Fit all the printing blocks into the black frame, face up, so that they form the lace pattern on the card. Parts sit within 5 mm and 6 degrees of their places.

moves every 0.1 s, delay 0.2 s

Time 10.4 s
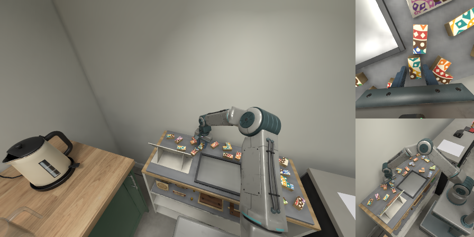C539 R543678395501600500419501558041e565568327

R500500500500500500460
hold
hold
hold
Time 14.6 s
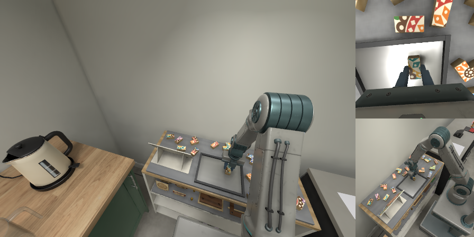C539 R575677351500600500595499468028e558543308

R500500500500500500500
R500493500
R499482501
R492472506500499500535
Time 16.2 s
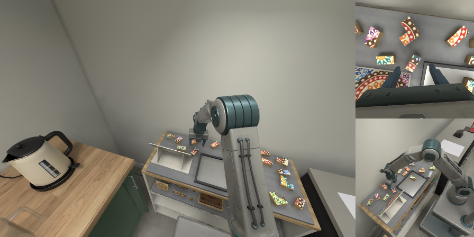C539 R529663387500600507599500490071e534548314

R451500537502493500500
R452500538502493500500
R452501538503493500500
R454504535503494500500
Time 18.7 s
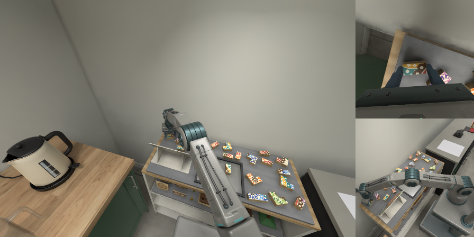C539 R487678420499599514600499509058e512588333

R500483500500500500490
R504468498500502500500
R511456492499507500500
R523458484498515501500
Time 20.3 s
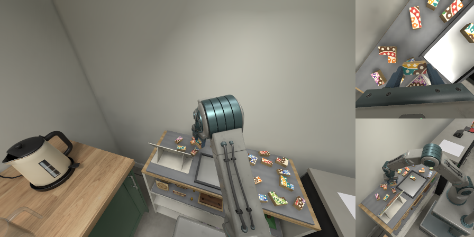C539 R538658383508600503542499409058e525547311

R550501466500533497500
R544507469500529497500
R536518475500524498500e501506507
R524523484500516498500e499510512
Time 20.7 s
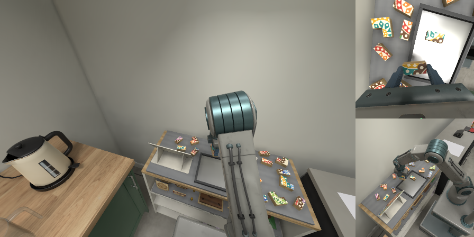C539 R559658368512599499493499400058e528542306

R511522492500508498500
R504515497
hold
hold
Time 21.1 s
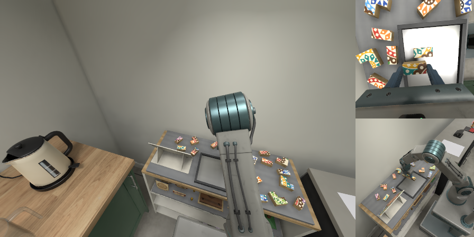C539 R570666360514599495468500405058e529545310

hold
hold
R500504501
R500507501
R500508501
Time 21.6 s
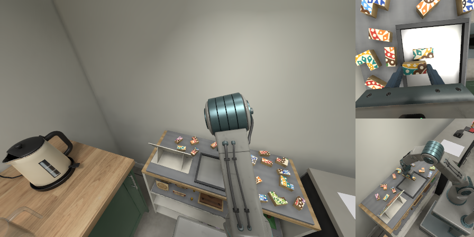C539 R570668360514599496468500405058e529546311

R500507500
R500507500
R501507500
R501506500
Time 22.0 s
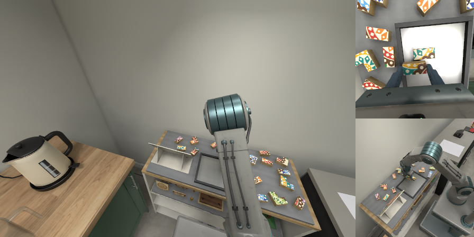C539 R570671360514599495468500405058e529548313

R501506500
R500506500
R501506502
R501505502
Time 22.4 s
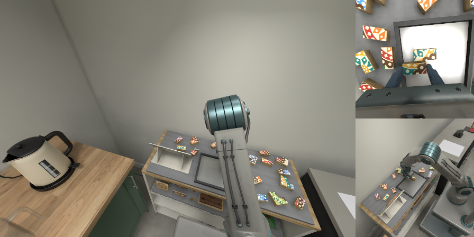C539 R570674360514599495468500405058e529549315

R500505501
hold
hold
hold
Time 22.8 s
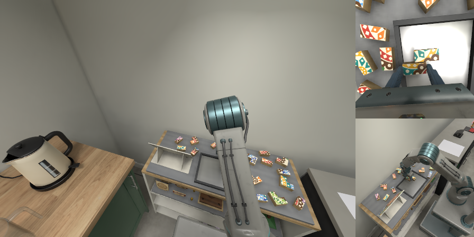C539 R570677361514599496468500405058e530551316

R500500499500500500510
R500500499500500500508
R500500500
hold
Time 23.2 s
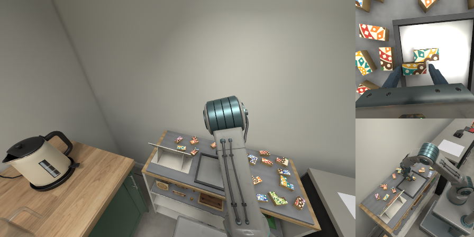C539 R570677361514599496468500405068e530551316

R501494500
R501483500
R510474500500497501505
R525468501499492502500
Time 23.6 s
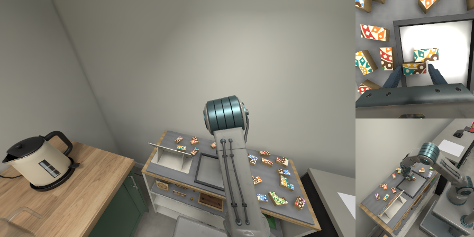C539 R570675360514599495468500405066e530551316

R541473501498486502500
R552486501498481503500
R557497502499479503500
R559501502499479503500
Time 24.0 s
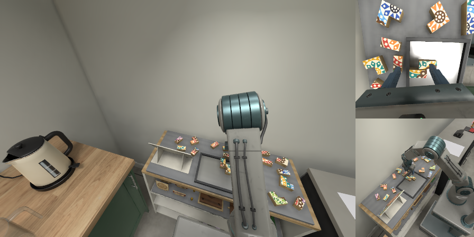C539 R583664361512599496483498401071e536545311

R559500502499479503500
R559500502499479503500
R559500502499479503500
R559500502500479503500
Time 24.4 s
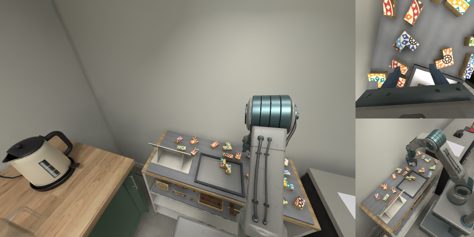C539 R608663361509600497514496401071e556547312

R558500502500478502500
R559500502500478502500
R558500502500479503500
R559501501501479503500
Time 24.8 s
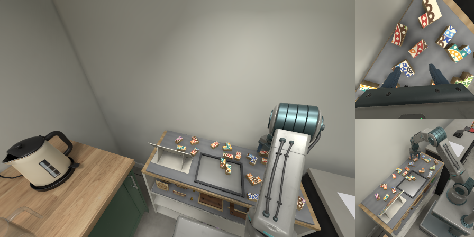C539 R633664362505600498545496411071e575554313

R555504501501480502500
R548508501501483501500
R534513502501487501500
R519516501501493501500
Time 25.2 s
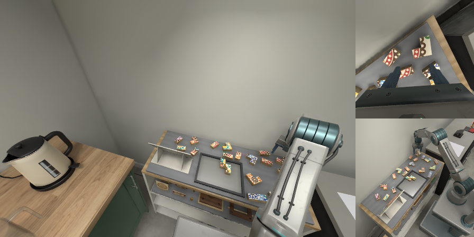C539 R656665362501600499569499428071e594565311

R507513501500497500500
hold
R500501501
hold
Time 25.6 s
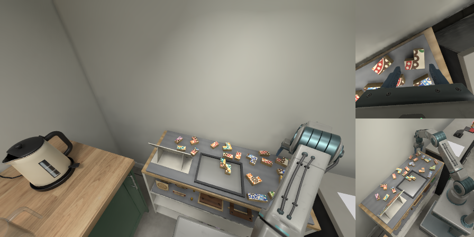C539 R664670362500600500576500435071e602575311

hold
R498509499
R498517498
R498519498
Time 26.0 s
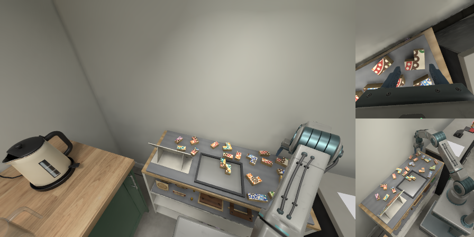C539 R664671362500600500576500435071e602575311

R500515499
R500509499
hold
hold
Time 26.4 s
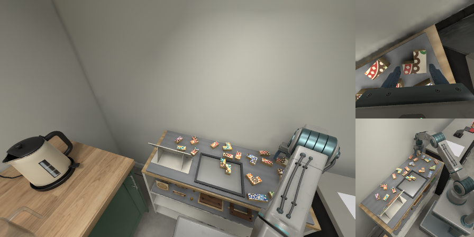C539 R664678361500600500576500435071e603578312

hold
hold
R500500500500500500460
R500500500500500500460
R500500500500500500460
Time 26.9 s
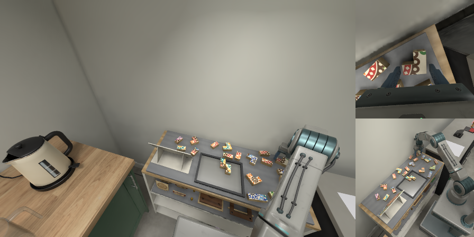C539 R664678361500600500576500435066e603578312

R500500500500500500490
R500498500500500500490
R500489500500500500490
R498476501
R490462500500495500500
R479457500500489500500
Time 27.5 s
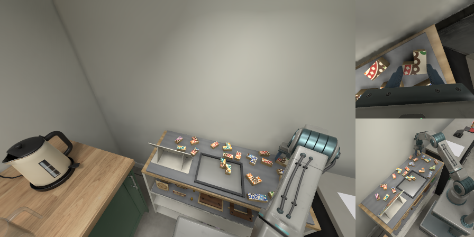C539 R664677361500600500576500435059e603578311

R464466500500480500500
R450481499500472500500
R442493500499468500500
R440497500499467500500
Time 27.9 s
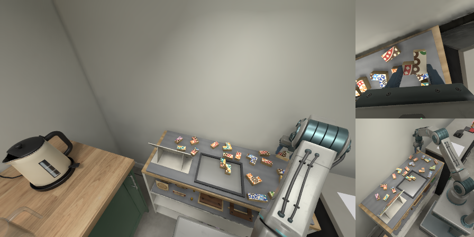C539 R655661362500600500585500448059e596564308

R440500500500467500500
R441500499500467500500
R440500499500467500500
R440500500500467500500
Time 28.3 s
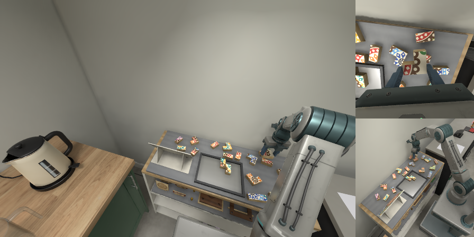C539 R630659362501600500600499493059e585551304

R440500500499467500500
R441499499499467500500
R441499500500467501500
R441500499500468501500
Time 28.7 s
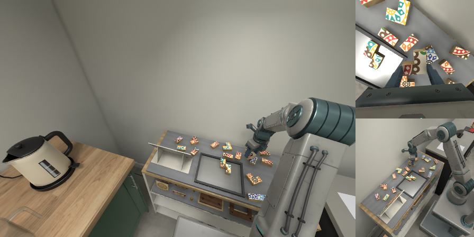C539 R605660362501600500591499541059e576544301

R441501499500468500500
R442503500500468500500
R451510500500473500500
R463518500500479500500
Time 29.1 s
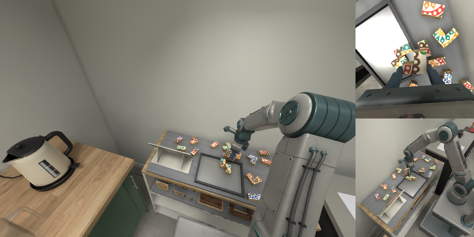C539 R580660362501600500561500579059e568540299

R478521500500488501500
R490518500500495501500
R498511500
hold
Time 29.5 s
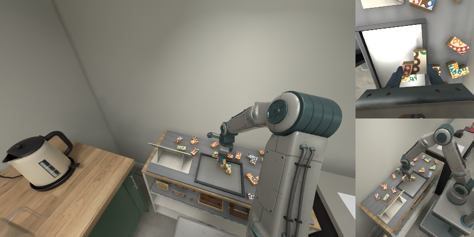C539 R563666362501600500533500594059e565541303

hold
hold
hold
R500503500
R500506500
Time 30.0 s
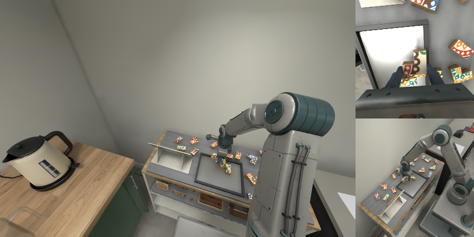C539 R563669363500600500532500595059e565543305

R501508500
R501508500
R501507500
R501507500
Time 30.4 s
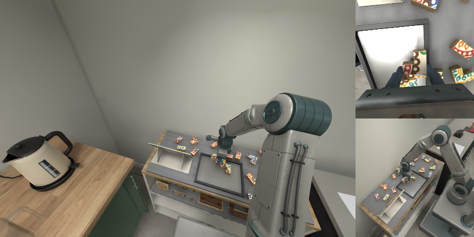C539 R563671362500600500532500595059e565544306

R500506499
R500506499
R501506501
R501506502
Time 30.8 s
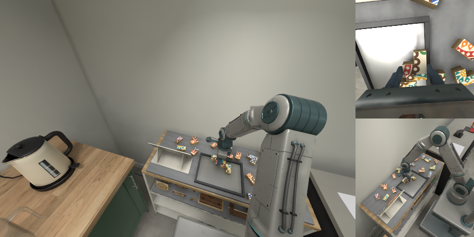C539 R563674362500600500532500595059e566546308

R501505502
R500504500
R500503500
hold
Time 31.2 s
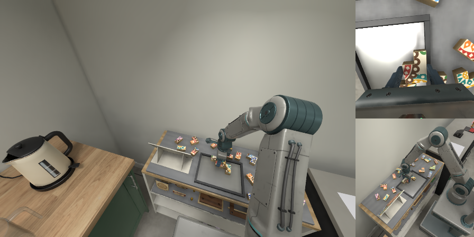C539 R563677363500600500532500595059e566547310

hold
R501500500500500500510
R501500500500500500508
R500500500
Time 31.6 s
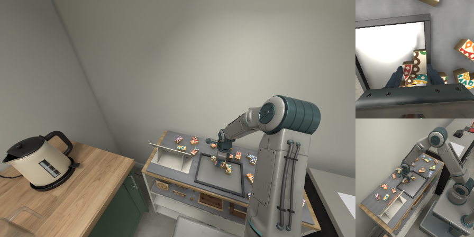C539 R563677363500600500532500595059e566548310

hold
R500498500
R499487500
R495475502500499500475
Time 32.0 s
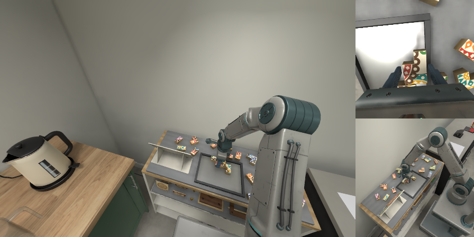C539 R563677363500600500532500595067e566548310

R478471509500498500500
R460475518500497500500
R448486524500496500500
R443495527500496500500
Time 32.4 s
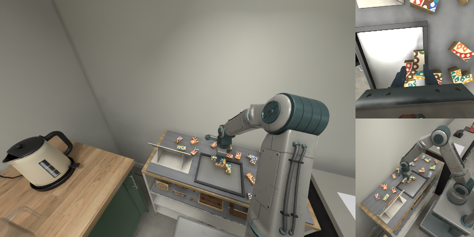C539 R560669365500600500531500595042e564544307

R441500527500496500500
R440501527500496500500
R441500527500495500500
R443500527500495500500
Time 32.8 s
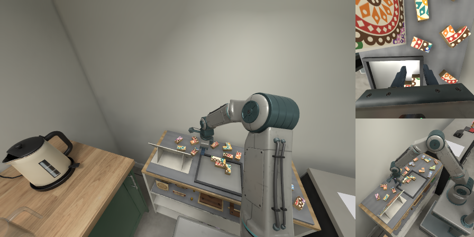C539 R536665376500600500525500597042e553547313

R447503525500496500500
R453507522500497500500
R468511515501498500500
R483513508
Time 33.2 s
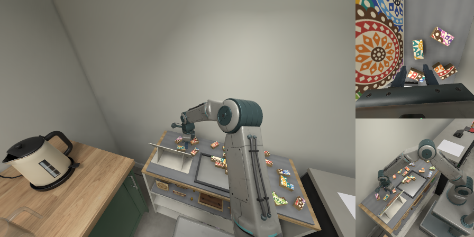C539 R512666387501600499519500598042e540556322

R494509503
R499504501500500501500
hold
hold
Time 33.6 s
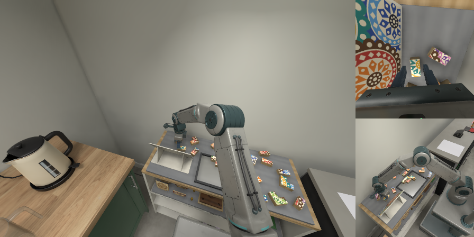C539 R503670392501600500517500599042e535563326

hold
hold
R500508500
R501517500
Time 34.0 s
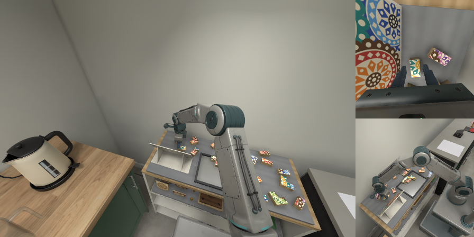C539 R503671392500600500517500599042e535563326

R501520500
R500516500
R500509500
hold
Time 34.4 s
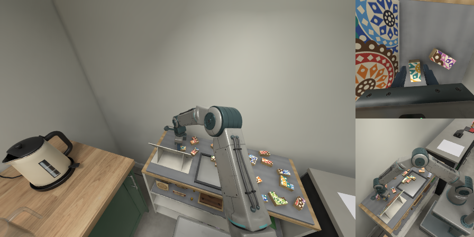C539 R503677392500600500517500599042e535566328

hold
hold
hold
R500499500500500500460
hold
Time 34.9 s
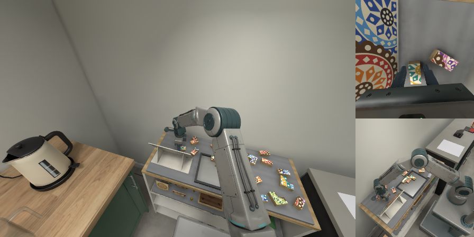C539 R503679392500600500517500599042e534567329

hold
hold
R500498500
R500488499
R502474499500502500500
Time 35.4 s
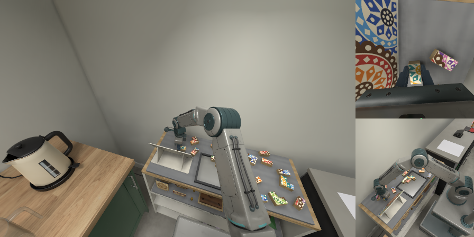C539 R503678392500600500517500599028e534567329

R512461495500513500500
R523457491500526500500
R535469486500539500500
R542485483499548500500
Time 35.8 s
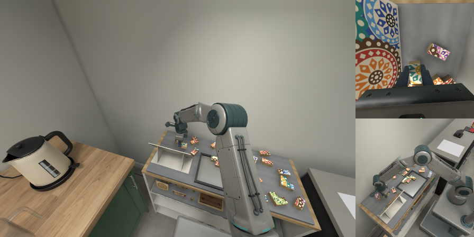C539 R506666391500600500530500596028e536561325

R546496483499552500500
R547499483500553500500
R547500482500553500500
R547500482500553500500
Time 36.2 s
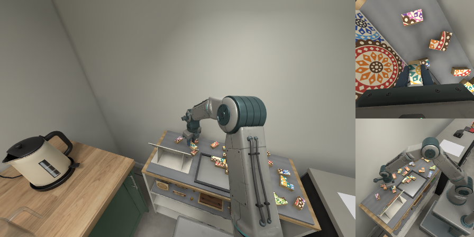C539 R524660384500600500584500554028e539549316

R547500483499552500500
R547500483499552500500
R546500482500553500500
R546500482500553499500
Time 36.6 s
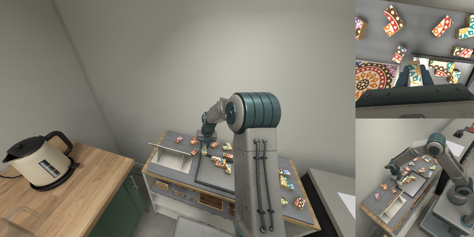C539 R544660376500600500598500479028e542544310

R546499483500553499500
R546500483500553500500
R546501483500552500500e502500499
R546502483500551500500e502502502
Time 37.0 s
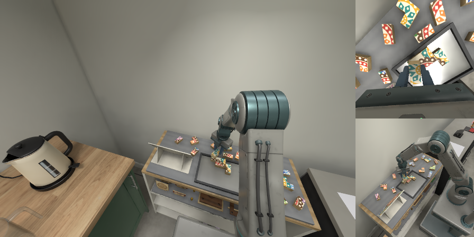C539 R564660368501600500554500416028e544541307

R541509485500547500500
R535516487500540500500
R523520491500525500500
R510518496500512500500
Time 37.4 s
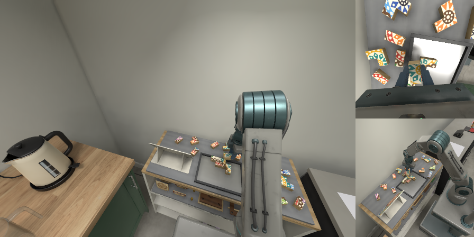C539 R582662361501600500485500401028e546542308

R503511498
hold
R500500500
hold
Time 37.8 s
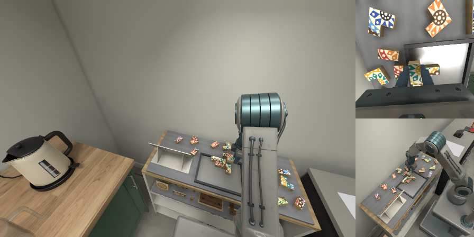C539 R586668359501600500468500405028e548545312

hold
R500503500
R500507500
R500508500
R500508500
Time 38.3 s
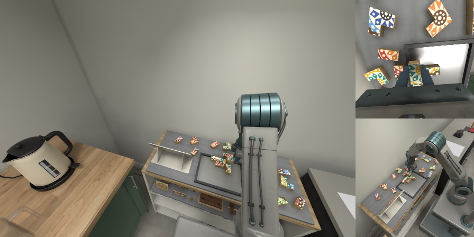C539 R586669359501600500468500405028e548546312

R499507499
R498507498
R499506499
R500506500
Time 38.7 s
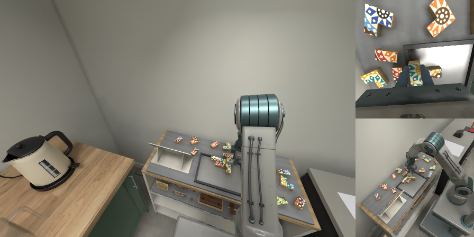C539 R586672359501600500468500405028e549547314

R501506501
R500506501
R500506500
R500505500
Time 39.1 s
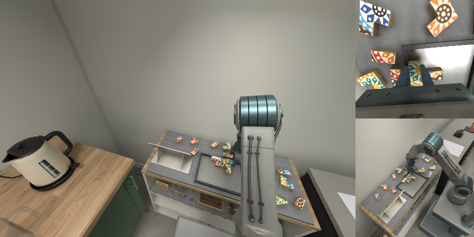C539 R586675359501600500468500405028e549549315

hold
hold
R500500500500500500510
R500500500500500500508
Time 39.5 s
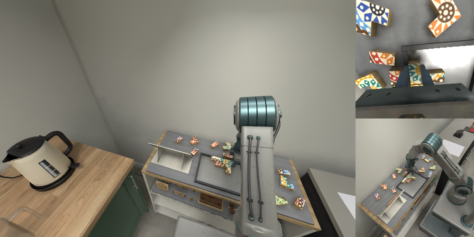C539 R586677359501600500468500405028e550550316

hold
hold
R500498500
R501488501500499500500
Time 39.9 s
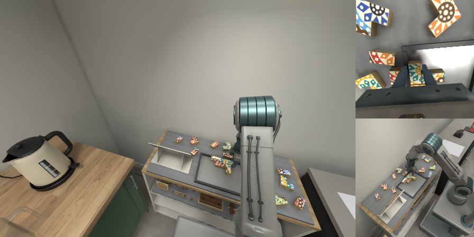C539 R586677359501600500468500405036e550550316

R504477502500496500535
R520471507502482499500
R538472512505467498500
R552483516506456498500
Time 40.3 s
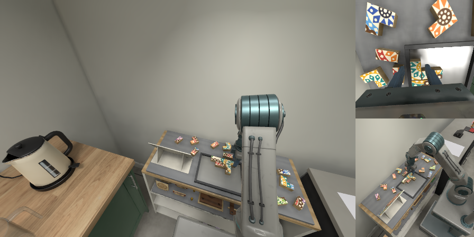C539 R587671360501600500474501404066e549547314

R557494518507451496500
R559500520507449494500
R559500521508448493500
R559500520508448492500
